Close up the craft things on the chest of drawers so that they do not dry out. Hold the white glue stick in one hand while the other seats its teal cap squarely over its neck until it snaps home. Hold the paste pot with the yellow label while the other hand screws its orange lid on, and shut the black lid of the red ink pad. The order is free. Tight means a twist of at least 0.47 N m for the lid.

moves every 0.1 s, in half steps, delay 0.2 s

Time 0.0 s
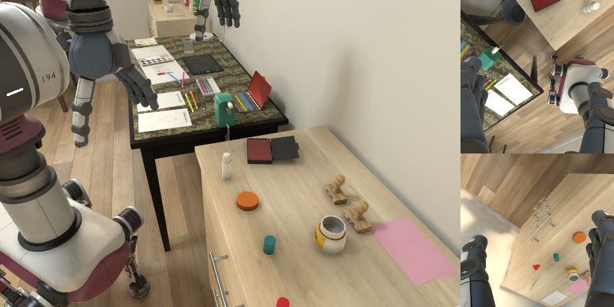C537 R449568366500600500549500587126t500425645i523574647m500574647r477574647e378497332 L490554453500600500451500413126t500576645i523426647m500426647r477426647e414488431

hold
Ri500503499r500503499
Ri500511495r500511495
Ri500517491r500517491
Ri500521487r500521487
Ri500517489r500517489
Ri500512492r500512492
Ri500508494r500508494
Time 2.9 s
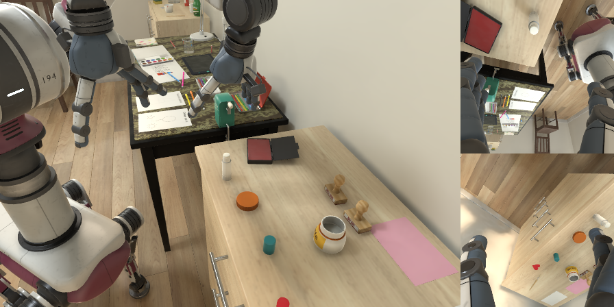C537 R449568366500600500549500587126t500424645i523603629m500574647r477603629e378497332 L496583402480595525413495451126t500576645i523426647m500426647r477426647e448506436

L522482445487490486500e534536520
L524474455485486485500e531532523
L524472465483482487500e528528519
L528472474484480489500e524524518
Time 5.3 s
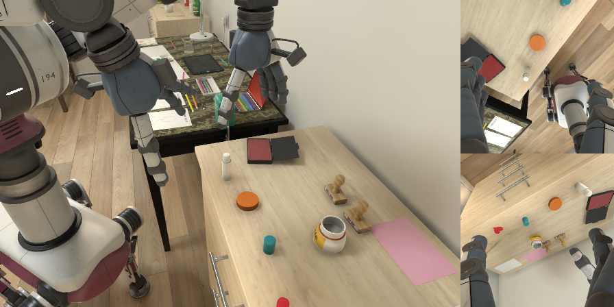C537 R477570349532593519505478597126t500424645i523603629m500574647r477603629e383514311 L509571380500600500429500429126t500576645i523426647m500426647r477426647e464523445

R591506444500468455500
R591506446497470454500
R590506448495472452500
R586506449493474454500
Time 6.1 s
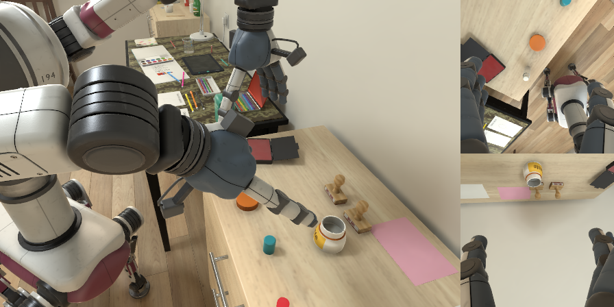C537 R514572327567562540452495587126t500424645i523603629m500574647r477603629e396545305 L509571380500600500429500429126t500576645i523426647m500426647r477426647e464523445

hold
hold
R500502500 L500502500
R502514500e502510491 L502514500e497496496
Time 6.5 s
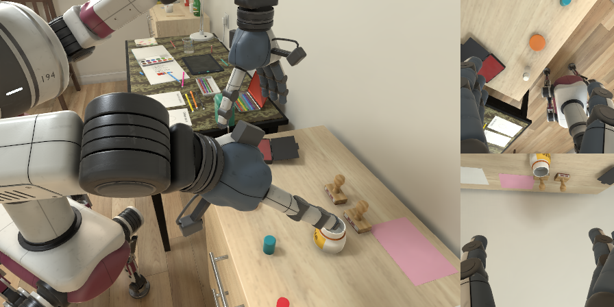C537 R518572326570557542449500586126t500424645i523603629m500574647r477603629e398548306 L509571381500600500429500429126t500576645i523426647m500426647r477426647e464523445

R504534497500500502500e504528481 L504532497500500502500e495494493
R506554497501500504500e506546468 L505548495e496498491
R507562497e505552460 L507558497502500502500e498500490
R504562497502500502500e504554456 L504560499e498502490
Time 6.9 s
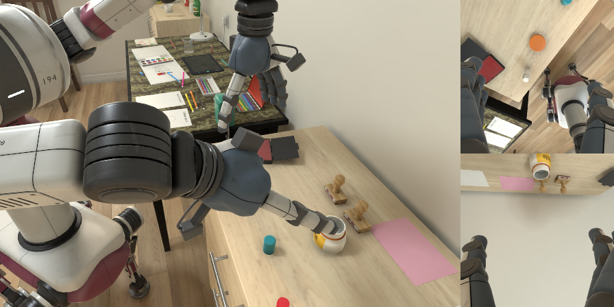C537 R518575325570558542449500586126t500424645i523603629m500574647r477603629e398551305 L509575380499600500429499429126t500576645i523426647m500426647r477426647e463522444

R500550500e502546457 L500548500e501506494
R500546500e502544459 L500544500500500502500e501510496
R500542500e503542461 L500542500e501510496
R500540500e503540465 L500540500e499510494
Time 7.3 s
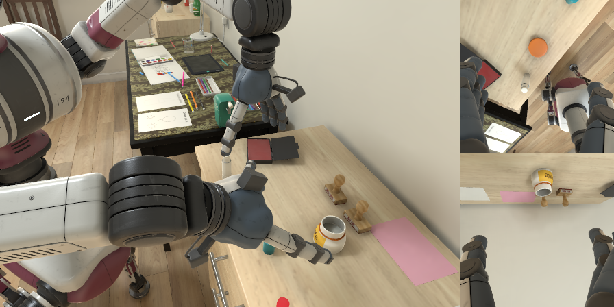C537 R519589325569558542449498586126t500424645i523603629m500574647r477603629e399562296 L510588380498600501429500429126t500576645i523426647m500426647r477426647e464523442

R498532502e504534467 L498532500e502512500
R498530502e504534467 L498532502e522530518
R498534500e504536467 L496536503e549558542
R498532500500500498500e504536467 L498534500500500498500e567580554
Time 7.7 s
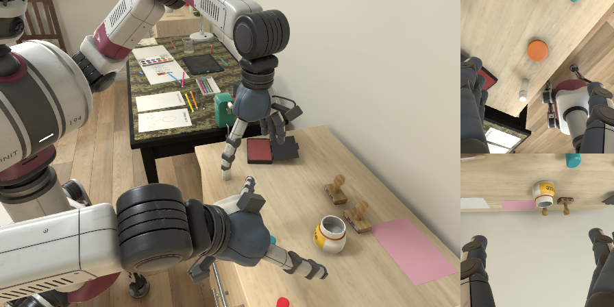C537 R519598325569558542449498586126t500424645i523603629m500574647r477603629e400571288 L510596380498600501429499429126t500576645i523426647m500426647r477426647e464526442

R496520503e502530469 L498520502e563580551
R495502505497500496500e502520477 L496506503497500496500e544562536
R494490503e500506488 L494494503e520530521
Re500498498
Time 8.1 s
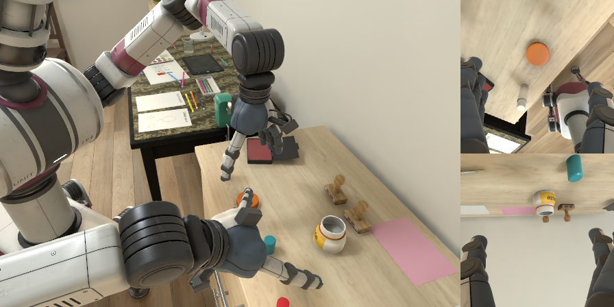C537 R518604325570558542449498586126t500424645i523603629m500574647r477603629e401578281 L510603380499600501429500429126t500576645i523426647m500426647r477426647e476540451

hold
hold
hold
R502524508t500505500m500495500 L502526500t500495500i500505500m500505500r500505500e513518506
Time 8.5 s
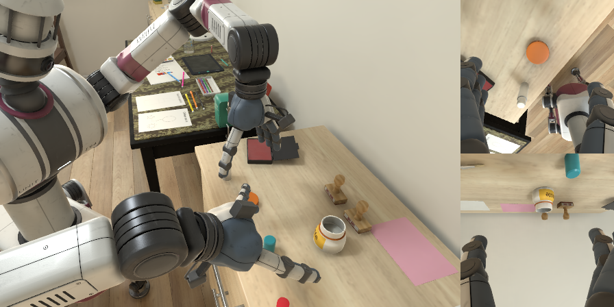C537 R517602326571557541450500586126t500424645i523603629m500574647r477603629e400578280 L509601381500600500429500429126t500576645i523426647m500426647r477426647e478544454

R499542518t500512500m500488500 L500546500t500488500i500512500m500512500r500512500e524534510
R501566524500498500500 L502568500t500488500i500512500m500512500r500512500e533550514
R503572526t500502501m500496501 L504574497t500490500i500511500m500511500r500511500e537558511
R500558522t500511502i500497502m500483503r500497502 L502560500t500493500i500504500m500504500r500504500e531550510
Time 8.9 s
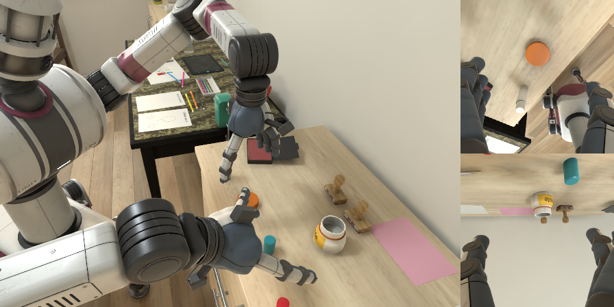C537 R518607328571558541450500586121t500429646i523603629m500568647r477603629e401580280 L509607381500600500429500429121t500571645i523432647m500432647r477432647e481547455

R499540518t500501499i500500499m500498499r500500499 L500544502t500494500i500504500m500504500r500504500e519536504
R500524508i500501499r500501499 L500526500t500501500i500501500m500501500r500501500e509516502
R500510502t500499498m500506498 Lt500494502i500507501m500507501r500507501
Rt500508501i500498502m500487501r500498502 Lt500499499i500502500m500502500r500502500
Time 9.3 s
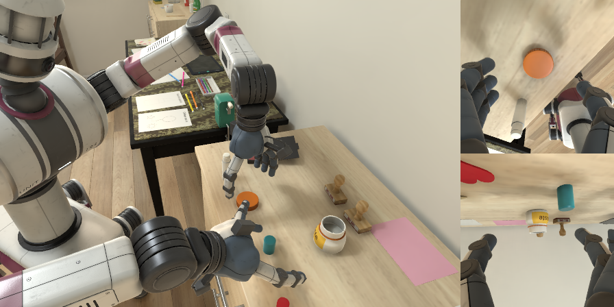C537 R518619332570557542449500586099t500438647i523600631m500555649r477600631e402584280 L510619381500600500429500429102t500560646i523441647m500441647r477441647e487558456

R500500500t500501500i500500501m500502500r500500501 Lt500498500i500501500m500501500r500501500
Lt500488500i500505500m500505500r500505500
Rt500497499 L502512500500498500500t500495499i500507499m500507499r500507499
L500532498t500491499i500510500m500510500r500510500
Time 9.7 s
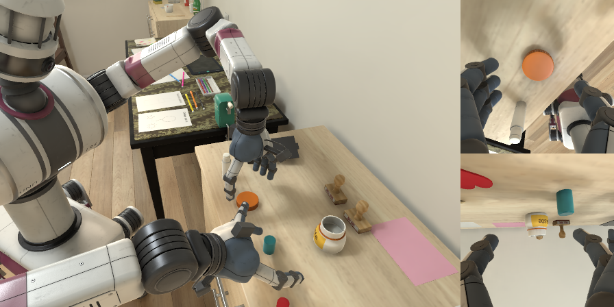C537 R518620332570557542449500586095t500440646i523602630m500553648r477602630e402584280 L509620380500600500429500429096t500558646i523445647m500445647r477445647e487558456

Ri500501499r500501499 L500544498t500501499i500500499m500500499r500500499
L500546498t500491500i500504500m500504500r500504500
L500542500t500500499
L500538500t500498499
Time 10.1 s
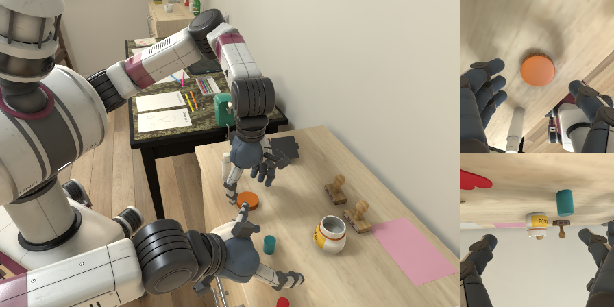C537 R518620332570557542449500586105t500438645i523602630m500561647r477602630e402584280 L509626380500600500430500429081t500550645i523452647m500452647r477452647e488560456

L502528500i500501500m500501500r500501500e507516503
Lt500491500i500505500m500505500r500505500
L500504500t500498500i500501500m500501500r500501500
Lt500495500i500504500m500504500r500504500
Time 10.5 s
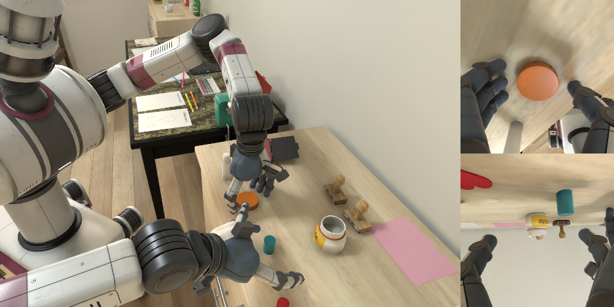C537 R518620332570557542449500586105t500438645i523602630m500561647r477602630e402584280 L510634380500600500430500429077t500549645i523454647m500454647r477454647e489563456

Lt500502500i500498500m500498500r500498500
Lt500492500i500508500m500508500r500508500
Lt500488500i500512500m500512500r500512500
Lm500512500
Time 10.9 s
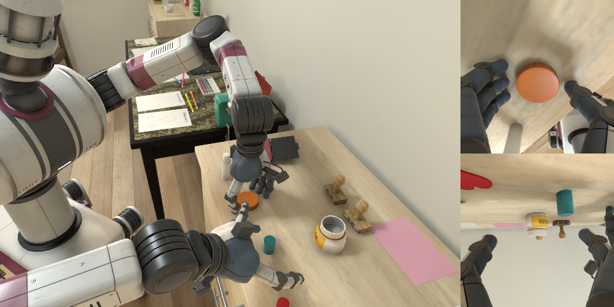C537 R518620332570557542449500586105t500438645i523602630m500561647r477602630e402584280 L510634380500600500430500429071t500545645i523456647m500457647r477457647e489563456

Lt500488500i500512500m500512500r500512500
Lt500488500i500512500m500512500r500512500
Lt500499500i500508500m500501500r500507500
Lt500492498i500501499m500506499r500501499
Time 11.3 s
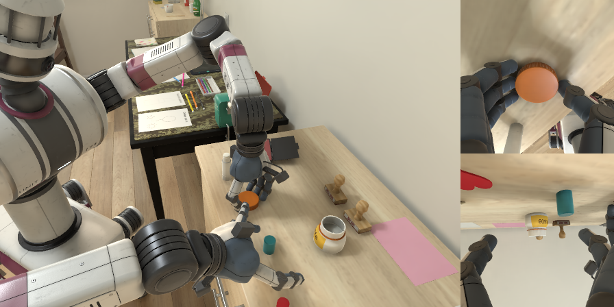C537 R518620332570557542449500586105t500438645i523602630m500561647r477602630e402584280 L510634380500600500430500429050t500534645i523469647m500466647r477470647e489563456

Lt500481494i500504498m500512497r500504498
Lt500473491i500508497m500516496r500508497
Lt500476491m500517496
R511500506 L500490500t500475491i500512497m500521495r500511497
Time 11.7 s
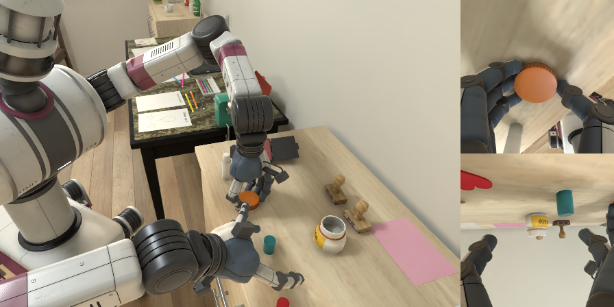C537 R518620332570557542449500586105t500438645i523602630m500561647r477602630e402584280 L510634380500600500430500429048t500531645i523473646m500466647r477474646e489563455

R532500516 L500468500
R552498529 L504448499498494500500t500476492
R566498536 L510436500498482500500
R566500534 L518424501500466500500e487472496
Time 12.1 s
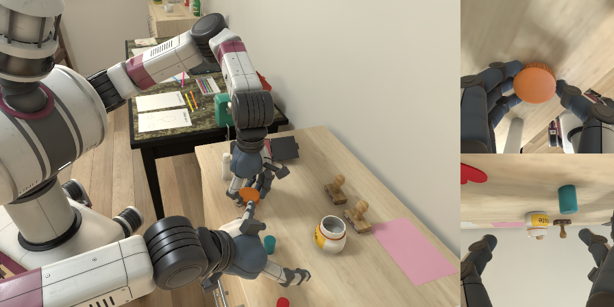C537 R522620335570557542449500586106t500438645i523602630m500561647r477602630e405585282 L510630380500600500430500428047t500530644i523474646m500465647r477475646e489562456

R552502527 L524416497500454500500e485470487
R532500516 L528408497500446500500e482466479
R512496508 L528402499500444500500e479464476
R502502502 L528408499502446500500e479468467
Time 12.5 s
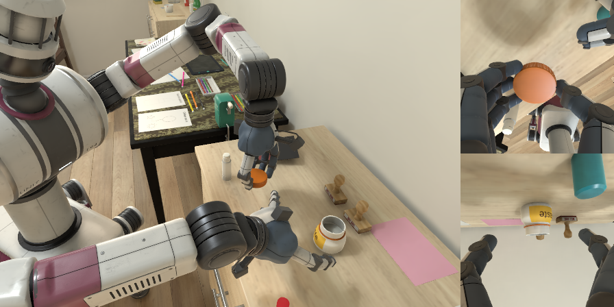C537 R535620341570558542448500586106t500438645i523601630m500561647r477602630e417587293 L514613380500600499452499412047t500530644i523474646m500465647r477475646e486556455

L530412496502448500500e478470461
L524424497500454500500e483476463
L518440499500466500500e486484470
L512462500500478498500
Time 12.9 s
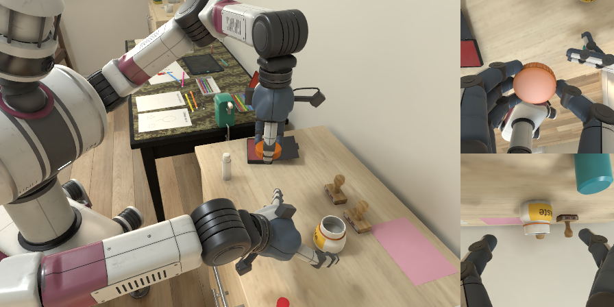C537 R535620342570557542449500586106t500438645i523601630m500561647r477602630e418587295 L520593379500600500490500401047t500530644i523474646m500465647r477475646e481549448

hold
L502498500
hold
hold
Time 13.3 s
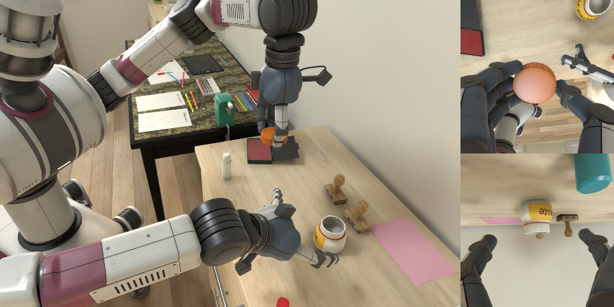C537 R535620342570557542449500586106t500438645i523601630m500561647r477602630e418587294 L522587379500600499504499400047t500530644i523474646m500465647r477475646e479546444

R516510509t500506500i500501499m500492500r500501499
R534524518m500490500
R541532523t500505500m500496500
R540530519500502500500m500496500
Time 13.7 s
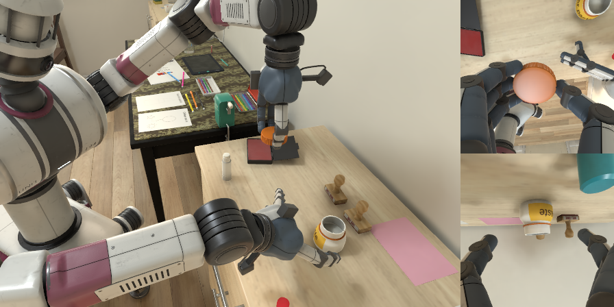C537 R538621343570557542449500586100t500440645i523601630m500557647r477601630e419588296 L522586379501600499503499400047t500530644i523474646m500465647r477475646e479546444

R536526519m500497500
R532524520t500502500
R530522517t500504500
R525520514t500503500m500500499
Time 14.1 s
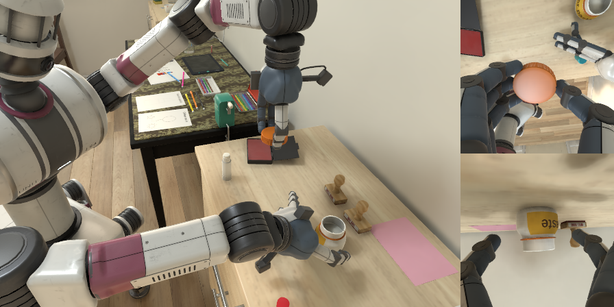C537 R546628347570558542449499586091t500443645i523601631m500552647r477601631e426593306 L522586379501600499503499400047t500530644i523474646m500465647r477475646e479546444

R516512509t500505500i500501499m500492500r500501499
Rt500502500i500502498m500499500r500502498 L500500500
Rt500504500i500501499m500494500r500501499
Rt500501500i500503497m500504500r500503497
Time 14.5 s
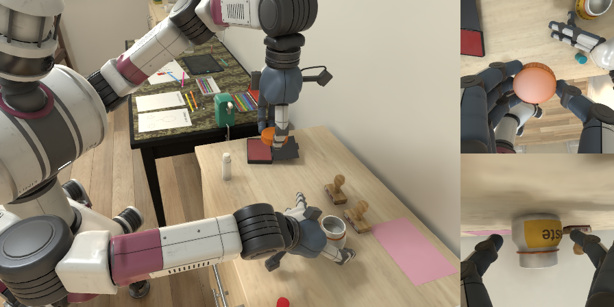C537 R550631350570558542449500586083t500447645i523600631m500548646r477600631e430597314 L522587379501600499503499400047t500530644i523474646m500465647r477475646e479546444

Rt500503500i500502498m500496500r500502498
Rt500504500m500495500
Rt500505500m500495500
Rt500505500m500495500
Ri500503497m500495500r500503497
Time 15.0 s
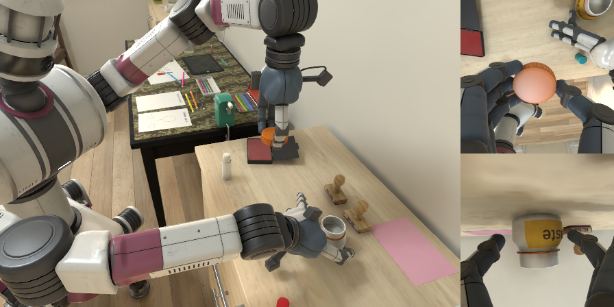C537 R550631350570558542449500586078t500449645i523600632m500545647r477600632e430597314 L522587379501600499503499400047t500530644i523474646m500465647r477475646e479546444

Rt500503500m500495500 Lm500522495r500510498
Rt500503500m500495500
Rt500503500m500495500
Rt500504500m500495500
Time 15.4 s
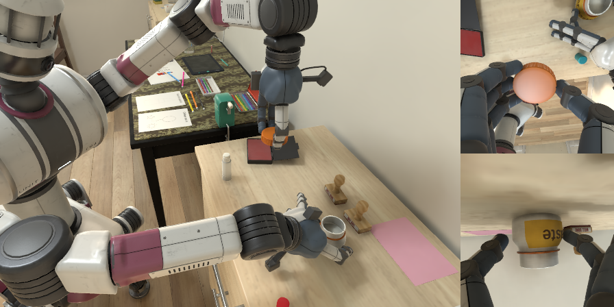C537 R550631350570558542449500586068t500454645i523599632m500539647r477599632e430597314 L522587379501600499503499400047t500530644i523474646m500465647r477475646e479546444

Rt500505500m500495500
Rt500505500m500495500
Rt500501500m500499500
Rt500510499i500502498m500484497r500502498
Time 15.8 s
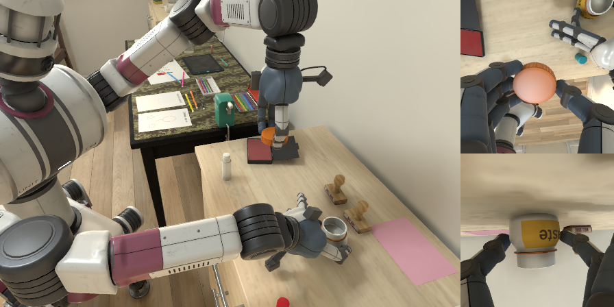C537 R550631350570558542449500586060t500457645i523599632m500535647r477599632e430597314 L522587379501600499503499400047t500530644i523474646m500465647r477475646e479546444

Rt500520497i500499501m500470491r500499501
R500498500t500527494i500496503m500461485r500496503 L504500501
R500482502i500494504r500494504 L525500514
R497462505t500529493i500494505m500461484r500494505 L545500524502500502500
R491442516500504500500t500528493i500493504r500493504 L550500529
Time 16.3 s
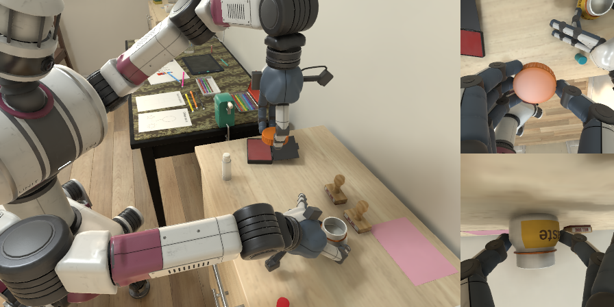C537 R550631350570558542449500586055t500459645i523596635m500532646r477596635e430597314 L523587379501600499503499400047t500530644i523474646m500465647r477475646e479546444

R482432524500508500500i500493504r500493504 L543502524
R475434537500508498500i500493504m500460484r500493504 L525500515
R467446551500508500500i500493504r500493504 L509500506
R459470561500508500500i500493504r500493504
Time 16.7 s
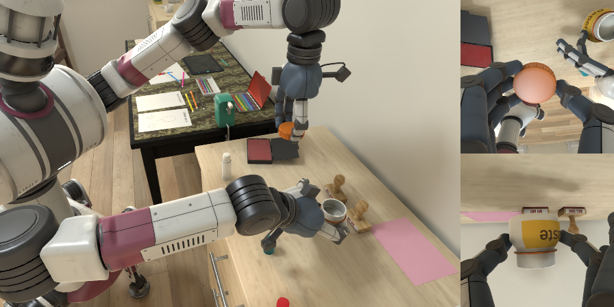C537 R548618354572557539453500588055t500460645i523587640m500533646r477587640e429589312 L533587385499600500503500400047t500530644i523474646m500465647r477475646e481549441

R454492570500508500500
R454512570502508500500
R457526563502508502500e491436528
R465548552500508502500e499454535
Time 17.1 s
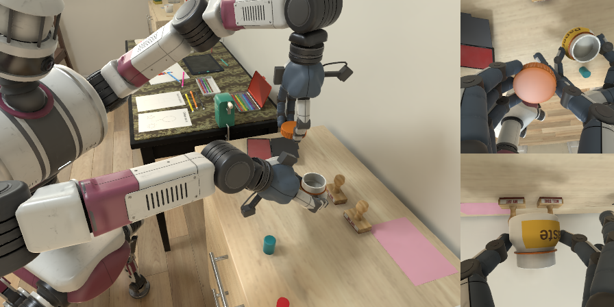C537 R539613367575557534458500591055t500460645i523581644m500532646r477581644e425575310 L533587385500600500503500400047t500530644i523474646m500465647r477475646e481549441

R475562537500508502500i500498500r500498501
R484560523
R492544512500504500500
R495532507
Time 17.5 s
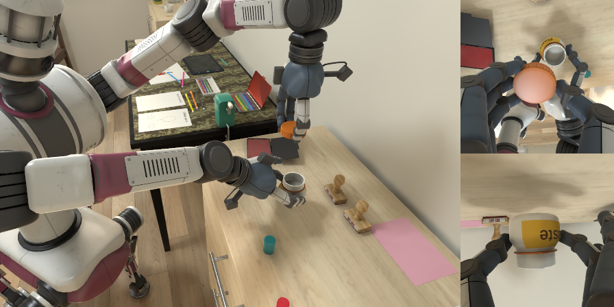C537 R533624377576557530463500593055t500460645i523579645m500532646r477579645e425566316 L533587385500600500503500400047t500530644i523474646m500465647r477475646e481549441

R496526503
R500516500
hold
hold
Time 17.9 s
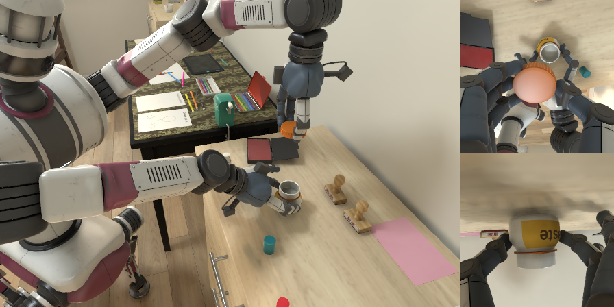C537 R532631378577557529464500593055t500460645i523578645m500532646r477579645e427570317 L533587385500600500503500400047t500530644i523474646m500465647r477475646e481549441

hold
L500528492
L501560484500498500500
L504586477e520530510
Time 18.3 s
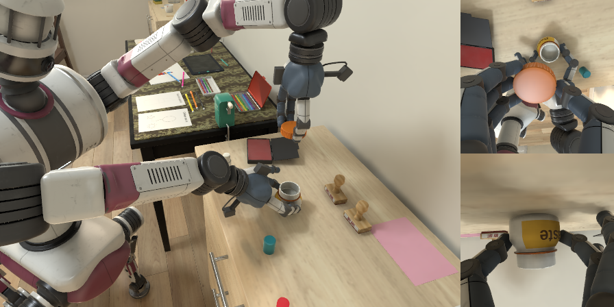C537 R532631378577557529464500593055t500460645i523578644m500533646r477579645e427570317 L533587385500600500503500400047t500530644i523474646m500465647r477475646e481549441

L503594475e523538506
L502588477
L501574484498500500500
L500556490
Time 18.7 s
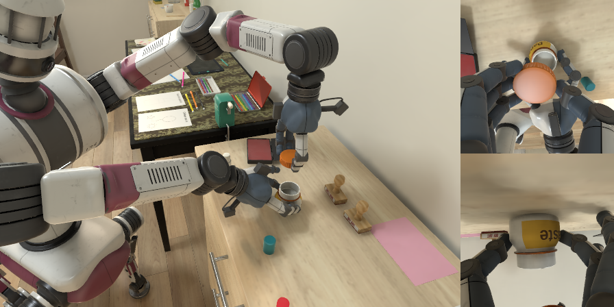C537 R532631378577557529464500593055t500460645i523578644m500533646r477579645e427570317 L534605380500600501504501400047t500530644i523474646m500465647r477475646e485555442

L502544498
L500524500
hold
hold
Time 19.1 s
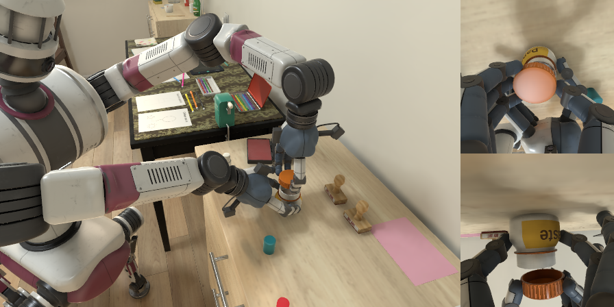C537 R532631378577557529464500593055t500460645i523578644m500533646r477579645e427570316 L534617378500600500504500400047t500530644i523474646m500465647r477475646e487559443

hold
L501500496
L501502494
L500502492
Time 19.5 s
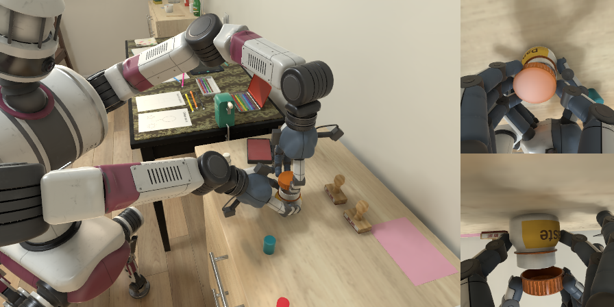C537 R532631378577557529464500593055t500460645i523578644m500533646r477579645e427570316 L534617378500600500504500400047t500530644i523474646m500465647r477475646e487559443

L501502494
L499506496
L500510498
L500512500
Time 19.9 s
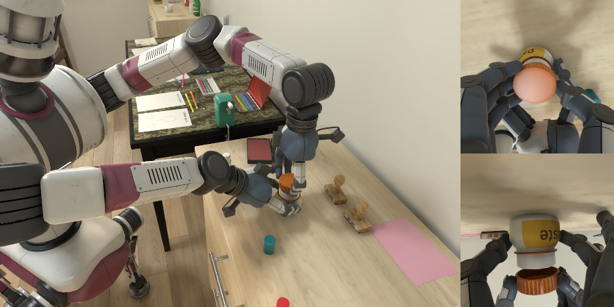C537 R532631378577557529464500593055t500460645i523578644m500533646r477579645e427570317 L534618377500600500504500400047t500530644i523474646m500465647r477475646e487560441

L500512500
L500512502
L500512502
L500512500
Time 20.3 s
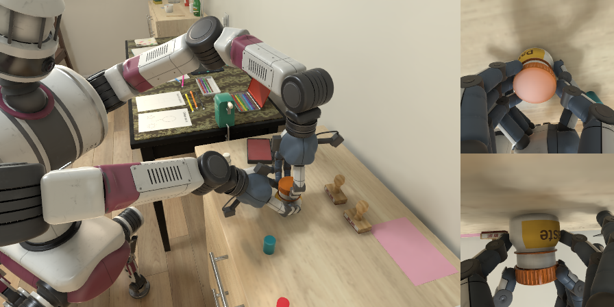C537 R532631378577557529464500593055t500460645i523578644m500533646r477579645e427570316 L534620377500600500504500400047t500530644i523474646m500465647r477475646e487560441

L500512500
L500508500
Li500510498m500522494r500509498
R500500498502502500500
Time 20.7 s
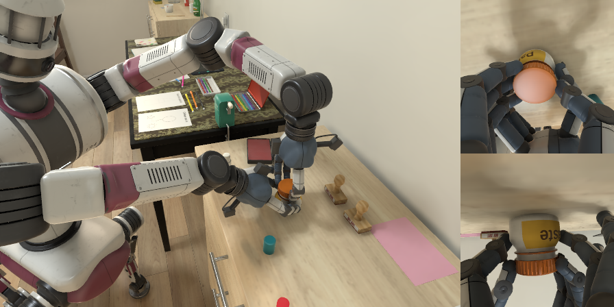C537 R532631378577557529464500593055t500460645i523578644m500533646r477579645e427570317 L534622377500600500504500400047t500530644i523474646m500466646r477475646e488561442

hold
hold
L500506500498522500500e507510505
L500506500498546500500
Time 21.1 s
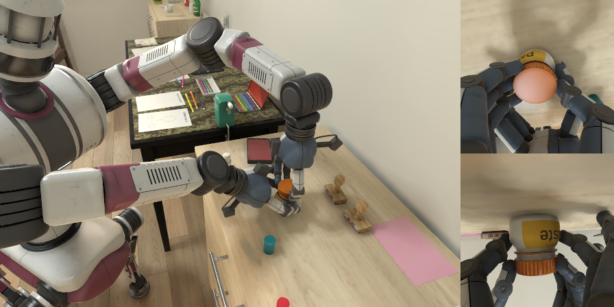C537 R532631378577557529465500594055t500460645i523578644m500533646r477579645e427571316 L534622377500600500504500400047t500530644i523474646m500466646r477475646e488561441

L500506502498568500500
R500500500 L500506502500584500500e506514511
L500506502500594500500
L500506502498596500500
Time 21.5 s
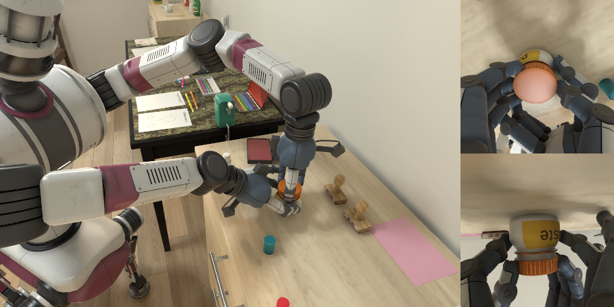C537 R532631378577557529465500594055t500460645i523578644m500533647r477579645e427571316 L533622377500600500467500405047t500530644i523474646m500466646r477475646e488562442

L500506502498598500500
L500506502500598500500e508518509
R500500500 L500506502500598502500
L501506504500598502500
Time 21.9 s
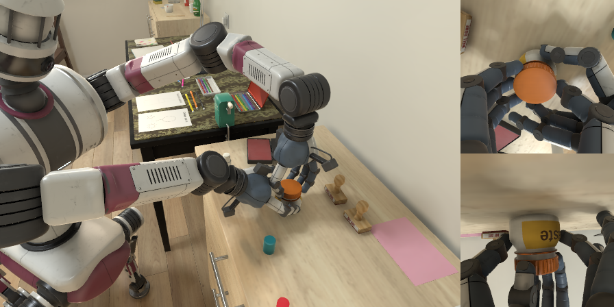C537 R532631378577557528465500594055t500460645i523578644m500533646r477579645e427571316 L533622377500600500414500449047t500530644i523474646m500466646r477475646e489564443

L498506502498600500500
L500506502498598498500e507514513
R500500498500498502500 L502506502500598498500
L502506502500598500500
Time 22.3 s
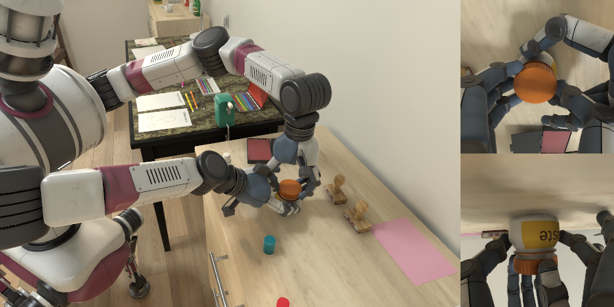C537 R532631378578556528466500594055t500459645i523578644m500532646r477579645e427571316 L533622378500600500401500516047t500530644i523474646m500466646r477475646e490567444

L502506502500598500500
L503506504500598500500e505514505
R500500500 L502506502502598500500
L504506501502598500500
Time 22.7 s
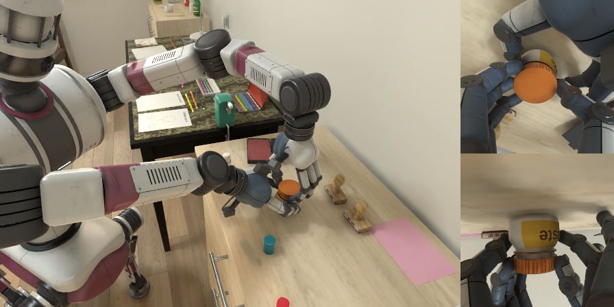C537 R532631378577557529465500594055t500459645i523578644m500532647r477579645e427571316 L534622378500600500435501576047t500530644i523474646m500466646r477475646e491569445

L504506501500596500500e506514499
L504506501500596500500
L504506501502598500500
L502506500502598500500e505514495
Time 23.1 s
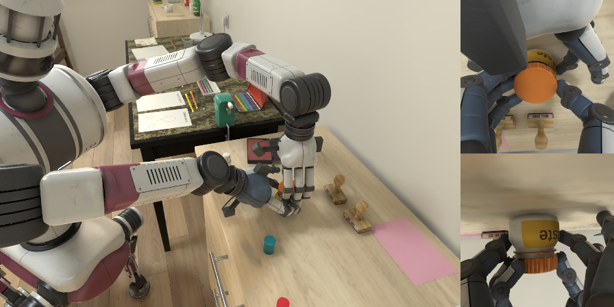C537 R532631378577557529465500594055t500459645i523578644m500532647r477579645e427571316 L534623378500600499500501600047t500530644i523474646m500466646r477475646e492571446

L502506500502596500500
L502506500502596500500
L502506500502598500500
L502506500500596500500e504512499
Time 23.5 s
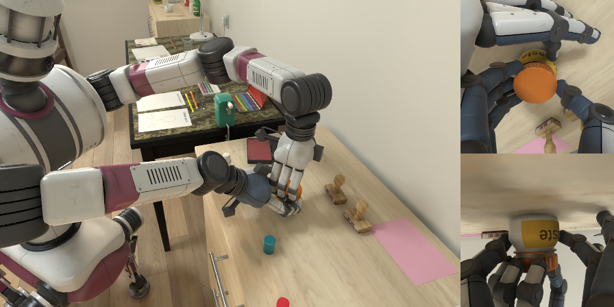C537 R532631378577557529465500594055t500459645i523578644m500532647r477579645e427571316 L534623378500600499564500576047t500530644i523474646m500466646r477475646e493573445

L502506500500592500500
L502506500502588500500
R500500500500498500500 L500506498502572498500
L500506500500550498500
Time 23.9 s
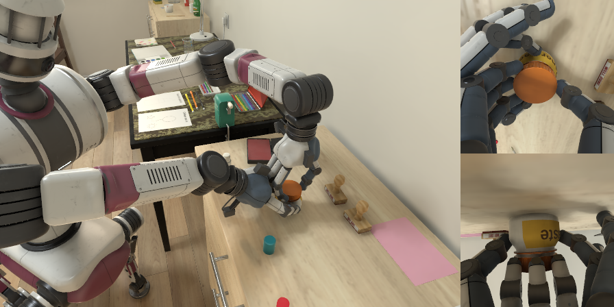C537 R532631378577557528466500594055t500460644i523578644m500532647r477579645e427571316 L534623377499600499598501519047t500530644i523474646m500466646r477476646e493574445

L500506500500530500500
hold
hold
Rt500525495i500500501m500458482
